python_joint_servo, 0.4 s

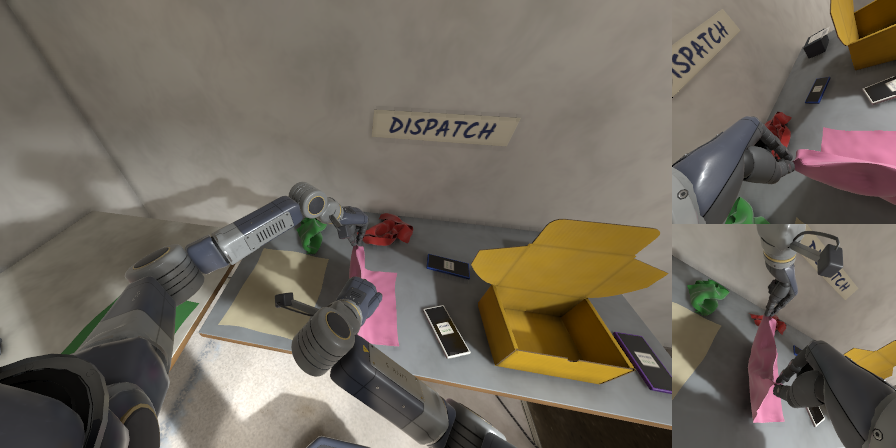R joints -20 27 -47 106 -34 -113 67, 409 22 165, 23 -7 -97, 92 -31 24, 0, tips 16 39 125, 17 52 126, 6 45 62, -10 43 56, -22 42 51. L joints 28 69 -76 72 72 -53 -10, 614 43 168, 7 -8 -99, -67 74 -11, 0, tips 15 -38 125, 18 -52 126, 7 -45 63, -10 -43 56, -22 -42 51. Torso joints 616. Base. Head 10 42. Camera 116 16 684, 73 13 -67, 17 -98 0
right.servo_j([-0.347, 0.468, -0.826, 1.846, -0.601, -1.974, 1.162])
right.gripper.move(0.000)
right.move_thumb(0.016, 0.039, 0.125)
right.move_index(0.017, 0.052, 0.126)
right.move_middle(0.006, 0.045, 0.062)
right.move_ring(-0.010, 0.043, 0.056)
right.move_little(-0.022, 0.042, 0.051)
left.servo_j([0.490, 1.197, -1.322, 1.262, 1.251, -0.929, -0.171])
left.gripper.move(0.000)
left.move_thumb(0.015, -0.038, 0.125)
left.move_index(0.018, -0.052, 0.126)
left.move_middle(0.007, -0.045, 0.063)
left.move_ring(-0.010, -0.043, 0.056)
left.move_little(-0.022, -0.042, 0.051)
torso.move(0.616)
base.move(0.000, 0.000, 0.000)
head.move(0.175, 0.735)

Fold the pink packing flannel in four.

right.servo_j([-0.413, 0.499, -0.799, 1.750, -0.558, -1.970, 1.241])
right.move_thumb(0.016, 0.052, 0.121)
right.move_index(0.019, 0.040, 0.121)
right.move_little(-0.021, 0.042, 0.051)
left.servo_j([0.530, 1.178, -1.345, 1.243, 1.277, -0.920, -0.234])
left.move_thumb(0.016, -0.052, 0.121)
left.move_index(0.019, -0.040, 0.121)
left.move_ring(-0.011, -0.043, 0.056)
left.move_little(-0.021, -0.041, 0.051)
